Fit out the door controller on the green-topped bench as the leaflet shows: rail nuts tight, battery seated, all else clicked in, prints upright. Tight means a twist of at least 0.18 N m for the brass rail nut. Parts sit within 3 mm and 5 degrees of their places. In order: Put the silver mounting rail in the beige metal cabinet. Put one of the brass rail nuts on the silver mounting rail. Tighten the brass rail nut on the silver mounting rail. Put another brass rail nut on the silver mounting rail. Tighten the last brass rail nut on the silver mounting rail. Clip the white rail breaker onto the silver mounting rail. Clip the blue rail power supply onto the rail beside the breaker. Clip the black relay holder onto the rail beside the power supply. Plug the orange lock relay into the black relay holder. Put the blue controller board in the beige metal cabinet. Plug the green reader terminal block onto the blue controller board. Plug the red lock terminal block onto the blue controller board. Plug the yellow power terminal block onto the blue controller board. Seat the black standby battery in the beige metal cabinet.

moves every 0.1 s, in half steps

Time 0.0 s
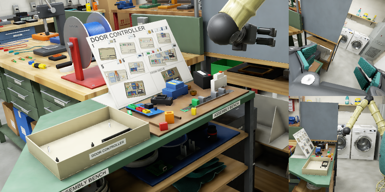C520 R585563526560531574578497438112e635460474

hold
R490500501493496500500
R474500505478490501500
R457500509463482503500
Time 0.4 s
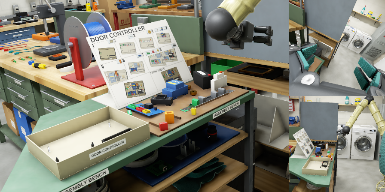C520 R581563526556540573581491443112e637460475

R442502514452472505500e567524528
R434504515448464508500e576536538
R431504516449458511500e575542539
R428504514450454512500e571548542
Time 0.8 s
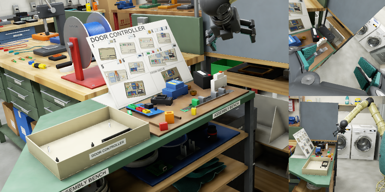C520 R567564530534568565594479472112e651466481

R428502514455450512500e565554547
R427502516460448515500e561560550
R429502515463446517500e557566549
R428502514468444520500e554570550
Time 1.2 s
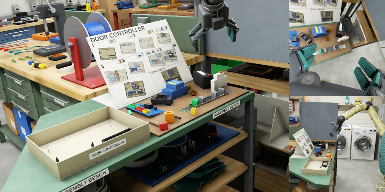C520 R551564533504587549598487515112e663478492

R430502513474444524500e548572548
R440502512480452521500e537564542
R457500509487464518500
R474498505493478512500
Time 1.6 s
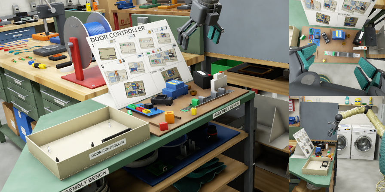C520 R540564535479592534589504546112e669491500

hold
hold
hold
hold
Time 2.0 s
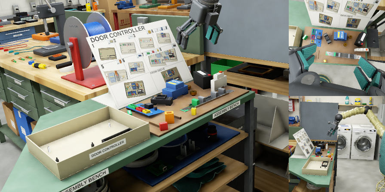C520 R539564535477592533588505547112e670492501

R510520506495496497488
R521544515489494491466
R535568527483492485500
R544584535480490483462e504546528
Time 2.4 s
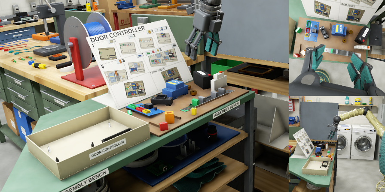C520 R545575539483596523586502551074e671497503

R551590536478490482500e503552533
R552592537477490481467e497550531
R549590535477488481500e492546528
R542582531480490483486e490540524
